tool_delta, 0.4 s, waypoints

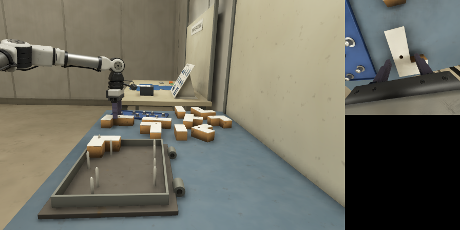R -250 266 1016, 0 100 0, -1 0 -100, 63. Base. Camera 316, 1 25 97, 100 -3 0

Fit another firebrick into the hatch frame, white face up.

R500500510500500500460 B500500500
